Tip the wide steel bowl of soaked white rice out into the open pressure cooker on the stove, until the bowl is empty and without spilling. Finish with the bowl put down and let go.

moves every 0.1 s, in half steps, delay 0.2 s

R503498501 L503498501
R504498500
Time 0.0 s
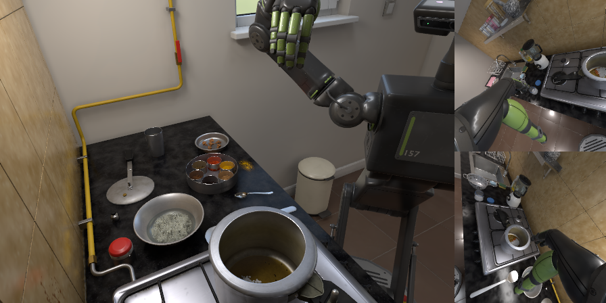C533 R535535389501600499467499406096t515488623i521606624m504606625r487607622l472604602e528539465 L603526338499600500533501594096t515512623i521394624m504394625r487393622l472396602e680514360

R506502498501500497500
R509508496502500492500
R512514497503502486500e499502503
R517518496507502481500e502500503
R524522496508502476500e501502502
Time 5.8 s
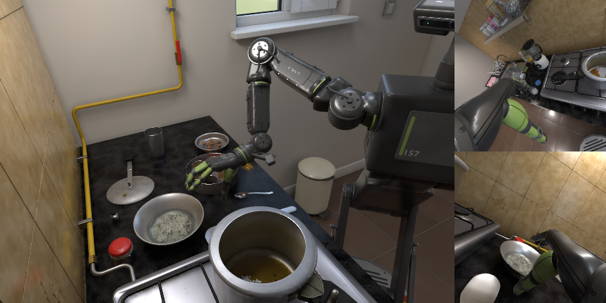C533 R478638407452578460425440472096t515488623i521606624m504606625r487607622l472604602e528559483 L603526339499600500533501594096t515512623i521394624m504394625r487393622l472396602e680514360

R495512503t500513500i500488500m500488500r500488500
R493518504t500511500i500489500m500488500r500488500l501489503
R492522503t500513500i500488500m500488500r500488500l501489502
R489522502t500507500i500489500m500488500r500489500l500488501
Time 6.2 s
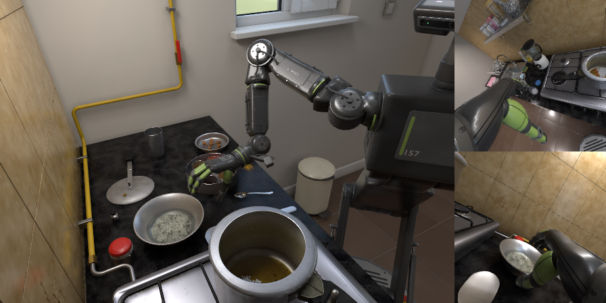C533 R477640408452578460425440472078t515500624i521593625m504594625r488594622l472595607e527560482 L603526339499600500533501594096t515512623i521394624m504394625r487393622l472396602e680514360

R491520501t500509500i500498500m500499500r500496500l500496499
R491520501t500503500i500497500m500496500r500496500l499499499
R492522498t500503500r500498500l500499500
R492522498t500508499i500493499m500495499
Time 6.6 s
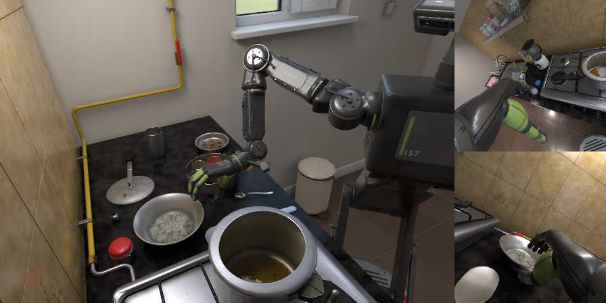C533 R475645409452578460425440472054t515512624i521580626m504581625r488581622l473582609e524563481 L603526339499600500533501594096t515512623i521394624m504394625r487393622l472396602e680514360

R491522497t499500500i500499500m500499500
R491520497t500499500
R492520495t500504500i500495500m500495500r500494500l500494500
R492520495t500511500i500488500m500488500r500488500l500488500
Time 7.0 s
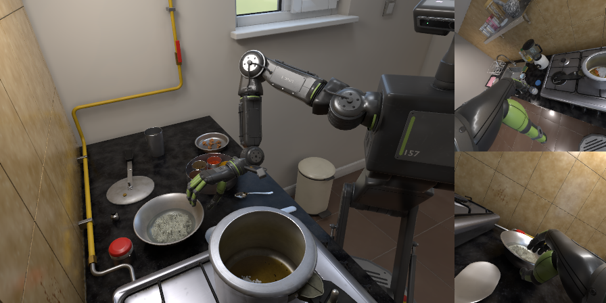C533 R472651408452578460425440472045t515517624i521577625m504578625r488579622l473581609e521567478 L603526339499600500533501594096t515512623i521394624m504394625r487393622l472396602e680514360

R492518495i500488500m500488500r500488500l500488500
R495514496t500510500i500490500m500489500r500489500l500490500
R496510498t501506499i500496499m500499499r500494500
R499506498t502516495i500491497m500496498l500499500
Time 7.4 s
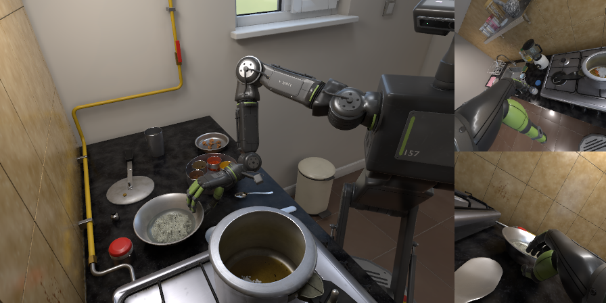C533 R470656407452578460425440472026t515526624i521567626m504567625r488567622l472569609e517571475 L603526339499600500533501594096t515512623i521394624m504394625r487393622l472396602e680514360

R500504500t503526490i499486495m500493497l500498500
Rt503525490i499486496m500492498
Rr500496500
Rt501510496r500495500
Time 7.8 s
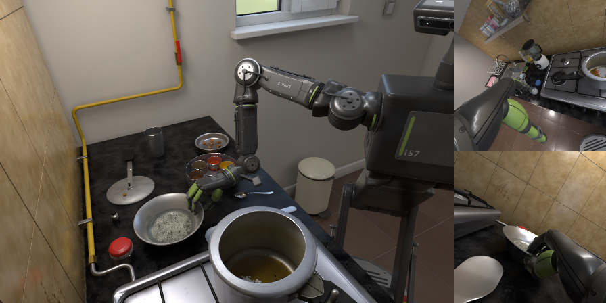C533 R469657407452578460426440471000t517544619i521558623m504561623r488563622l473568609e516572474 L603526338499600500533501594096t515512623i521394624m504394625r487393622l472396602e680514360

Rt501512495i500489496m500498500r500495498l500497499
Rt501515493i500486495m500496499r500494498
Rt501516493m500496499
Rm500496499r501496499
Rt501517492i499486494r501496498
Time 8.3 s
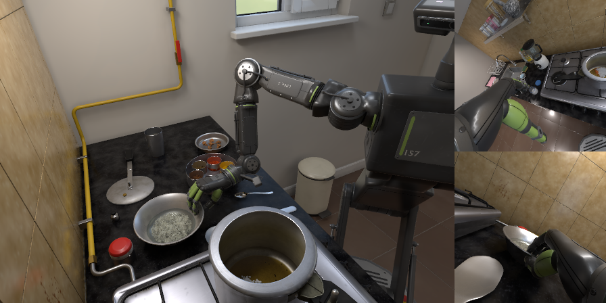C533 R470657407452578460426440471000t517544620i521557624m504558623r487561622l473567609e516572474 L603526338499600500533500594096t515512623i521394624m504394625r487393622l472396602e680514360

Ri499485494m500496499r501495498
Rt501513494i499489496m500497499r500497499l500499500
Rt500505499i500496499m500499500r500499500
Rt500499500i501501500m500501500r500501500l500501500
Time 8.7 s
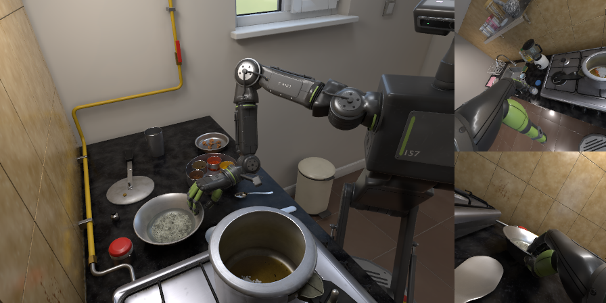C533 R470657407452578460426440471000t517544620i520557624m504557623r488561622l473567609e516572474 L603526338499600500533501594096t515512623i521394624m504394625r487393622l472396602e680514360

Rt500497500i501503500m500503500r500503500l500503500
Rt500496500i500504500m500504500r500504500l500504500
hold
Rl500501500
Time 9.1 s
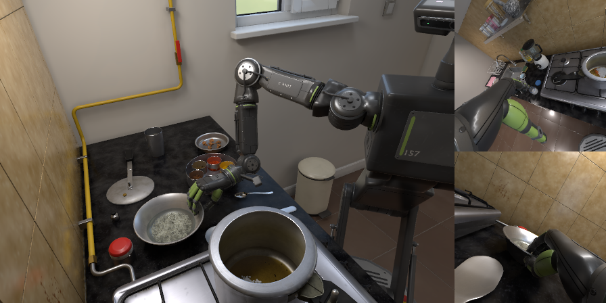C533 R470657407452578460426440471002t517542621i521559625m504558624r488563622l473569609e516572474 L603526339499600500533501594096t515512623i521394624m504394625r487393622l472396602e680514360

Rt499494502i500502501m500502501r500501500l499497500
Rt499492503i500502501m500503501
R498500497t499491503i500502501m500503501r500500499
R493506497t499495502i501500500m500501501r500497499l500500501
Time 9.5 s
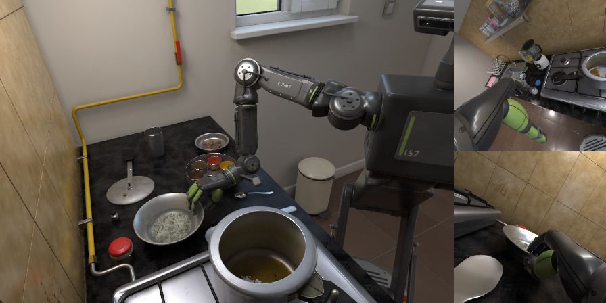C533 R470657407452578460425440472010t516537622i521563625m504562624r487566622l473570609e516572474 L603526339499600500533501594096t515512623i521394624m504394625r487393622l472396602e680514360

R493508497t500502500i500497499m500499500l500500501
R495506496t500509497i500494498m500497499l500499500
Rt501514496i500492498m501496499
R500498500t499499500i500501500m501500500l500496499
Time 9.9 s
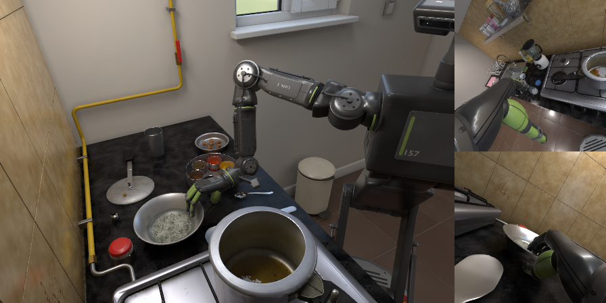C533 R468659407452578460425440472016t516532624i521562625m504563625r488563621l472569610e515573473 L603526339499600500533501594096t515512623i521394624m504394625r487393622l472396602e680514360

Rt500500501i500501500m500500501r500495500l500492500
Rt501508497i500497499m500498499
Rt502521491i499489496m500494498r500495500l500498500
Rt503523489i499488496m500493497l500497499
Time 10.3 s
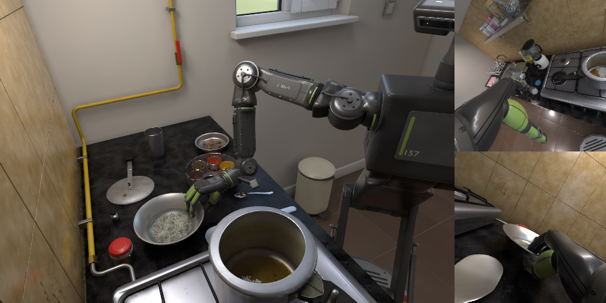C533 R468659407452578460425440472009t515537623i521560624m504562625r487561621l472565609e515574472 L603526338499600500533501594096t515512623i521394624m504394625r487393622l472396602e680514360

Rt502521490r501496499l500496499
Rt502520491i500490496m500497499r501495498l500496499
Ri500489496
Rt502521491
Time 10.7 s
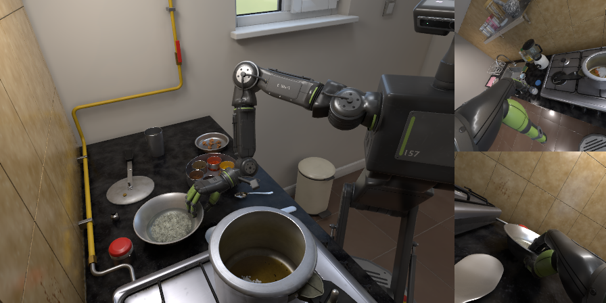C533 R468659407452578460426440471000t516542621i520556623m504556623r488559622l472564609e515574472 L603526338499600500533500594096t515512623i521394624m504394625r487393622l472396602e680514360

Rt502521490i500488496m500497499
Rt502522490l500498500
Ri499487495m500496499
hold
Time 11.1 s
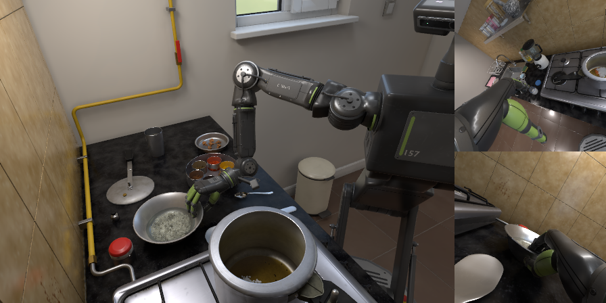C533 R468659407452578460426440471000t516542622i521556624m504556623r488558621l473563609e515574472 L603526338499600500533500594096t515512623i521394624m504394625r487393622l472396602e680514360

Ri499486494
R501498502t502523489m500496498l500497500
hold
hold
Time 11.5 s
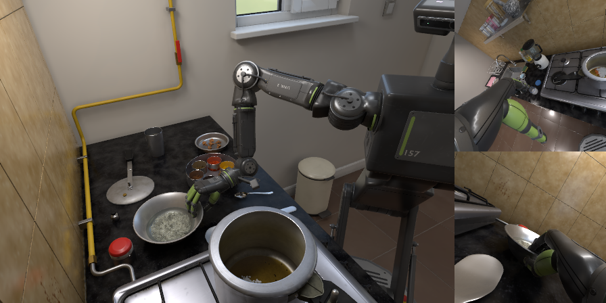C533 R468659407452578460426440471000t517542622i520555624m504555623r488558621l473563609e515574472 L603526338499600500533500594096t515512623i521394624m504394625r487393622l472396602e680514360

R501496502499502503500
R503494501499502506500
R504490500499502513500
R504484500499502520500
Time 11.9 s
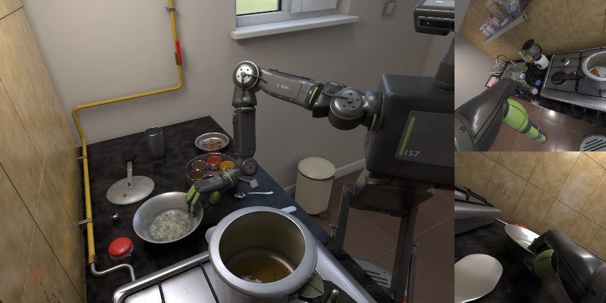C533 R467659407451577460426439472000t517542622i521555624m504555623r488558621l473563610e515574472 L603526338499600500533500594096t515512623i521394624m504394625r487393622l472396602e680514360

R506480498500502526500
R507476500502502532500t500520491m501497499r500498499l500497499
R507470500500502536500t499517493i499487495r500499500
R506462501500502536500t498516494m500498500e493520490
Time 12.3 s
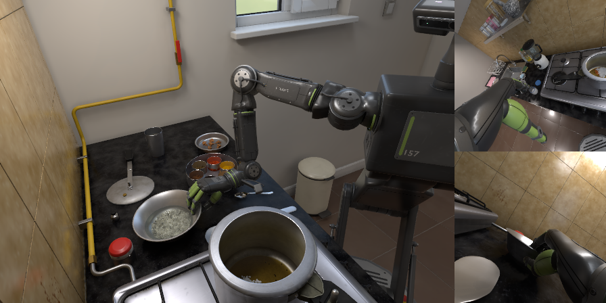C533 R468656407439569461437428472000t518543622i521557625m504555623r488557621l473562610e513576470 L603526338500600500533500594096t515512623i521394624m504394625r487393622l472396602e680514360

R504446500498492534500t498520491i500485494r500499500l500499500e504502507
R506428501499480527500t499525487i500484493r500498499e519474526
R506416501498472516500t499528486m500497499e535448544
R504410500497464507500
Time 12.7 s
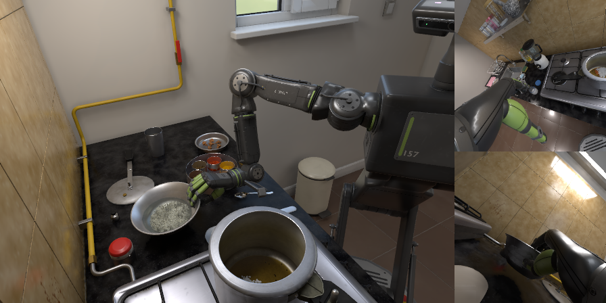C533 R468647407426553458457415470001t518539624i521557625m504553623r488556621l473561609e513578469 L603527338500600500533500594096t515512623i521394624m504394625r487393622l472396602e680515360

R504408500498462504500t498527487r500499500
R505410497498462504500
R506410494497462502500
R506410491497460502500
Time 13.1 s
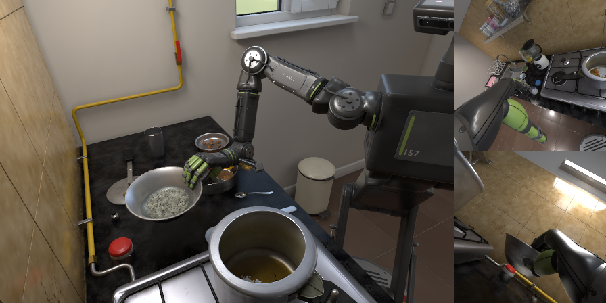C533 R469628406438550440469414460000t518540623i521556624m504552623r488555620l472562609e522564479 L604526338499600500533501594096t515512623i521394624m504394625r487393622l472396602e680514360

R510410489498462504500
R514412484498462504500
R516414480497462502500t497527486m500499498
R518416476497462502500
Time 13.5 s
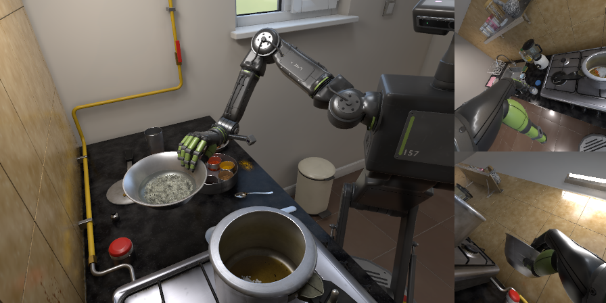C533 R471609403458551425481414453000t518540623i520556624m504552623r488555621l472561609e531552482 L603526339500600500533500594096t515512623i521394624m504394625r487393622l472396602e680514360

R524420470495462503500
R528426463495462503500e494482476
R533436455497464502500
R537446450499464503500
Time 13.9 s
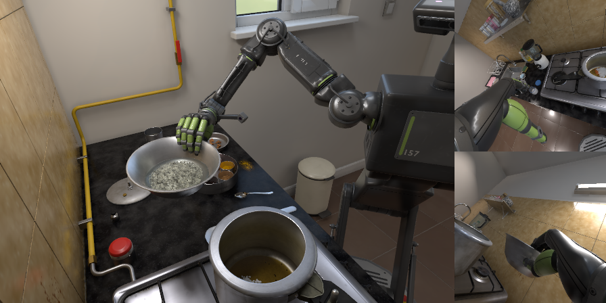C533 R476592396481550416496414450000t518540623i520556624m504553622r488555621l472562609e534545479 L603526338499600500533501594096t515512623i521394624m504394625r487393622l472396602e680514360

R538460452503468505500
R536476456507476507500t496527486m501498500
R528486463508482509500
R522490471505486508500
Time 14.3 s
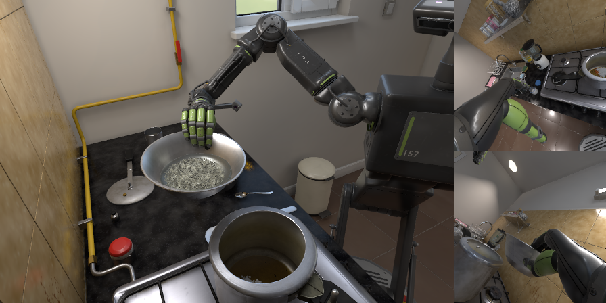C533 R484583385502553416511416447000t518540623i520556624m504553622r488555621l472562609e532541473 L603526338500600500533501594096t515512623i521394624m504394625r487393622l472396602e680514360

R515494483502490506500
R511496491499494503500
R508494497
hold
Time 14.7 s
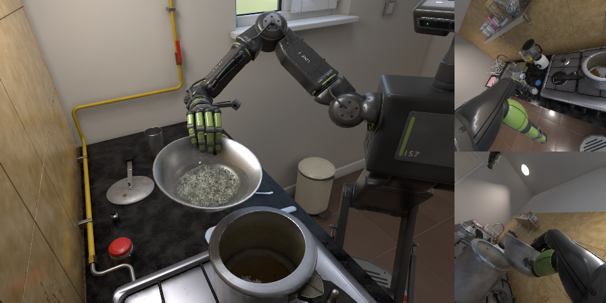C533 R488583379508559420520420443000t517540623i520556624m505553623r488555621l472562610e530539469 L603527338500600500533500594096t515512623i521394624m504394625r487393622l472396602e680514360

R504494502494500502500
hold
hold
hold
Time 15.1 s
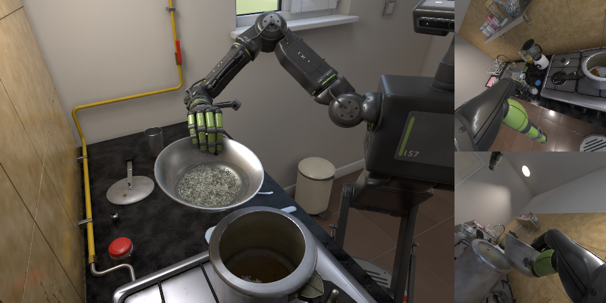C533 R489583379508558419521420444000t517540623i520556624m505553623r488555621l472562610e530539468 L603526338500600500533500594096t515512623i521394624m504394625r487393622l472396602e680514360

hold
Rt495527486i499484493m500499499l502498500
hold
hold
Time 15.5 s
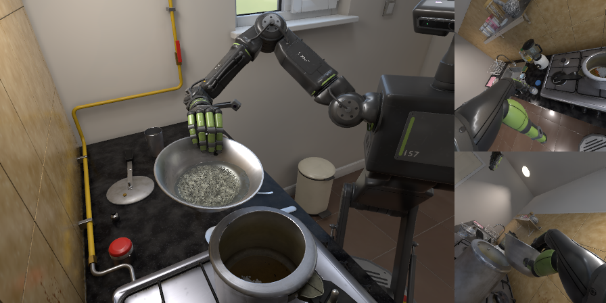C533 R489583379508558419521420444000t517540623i520556624m505553623r488555621l472562610e530539469 L603526338500600500533500594096t515512623i521394624m504394625r487393622l472396602e680514360

hold
hold
Ri502483493m500499500l500498499
hold
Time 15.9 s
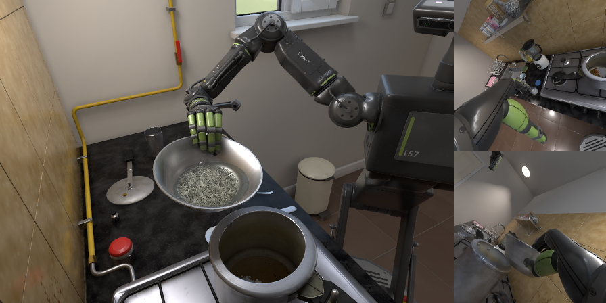C533 R489583379508558419521420444000t515540623i518556624m505553623r488555621l473563610e530539469 L603526338500600500533500594096t515512623i521394624m504394625r487393622l472396602e680514360

hold
Rl499499500
hold
hold
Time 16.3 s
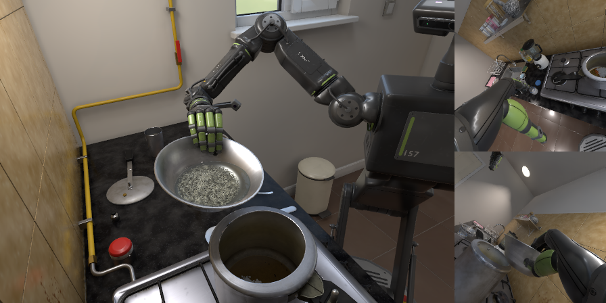C533 R489583379508558419521420444000t515540623i520556624m505553623r488555621l474563609e530539469 L603526338500600500533500594096t515512623i521394624m504394625r487393622l472396602e680514360

hold
hold
hold
hold
